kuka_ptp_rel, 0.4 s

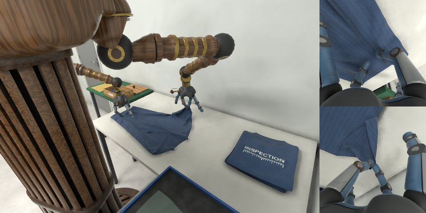R joints 57 88 -119 97 78 -60 71, 677 -399 99, 8 -4 -100, 89 -44 9, 0, tips 0 -8 181, 115 0 177, 0 10 180, -127 0 173. L joints 39 77 -120 105 67 -66 49, 579 132 31, 0 0 -100, -90 44 0, 31, tips 0 25 179, 146 0 158, 0 -25 179, -145 0 158. Torso joints 441. Base. Camera -422 -579 694, 83 31 -47, 31 -95 -8

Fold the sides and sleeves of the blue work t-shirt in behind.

R: PTP_REL {A1 -0.14, A2 -0.16, A3 0.06, A4 -0.50, A5 0.12, A6 0.00, A7 -0.36}
L: PTP_REL {A1 0.15, A2 0.52, A3 0.57, A4 0.75, A5 0.46, A6 -0.58, A7 0.17}
L: GRIP(28.9)
L: SET_middle({middle_x 0.0, middle_y -0.2, middle_z -0.2})
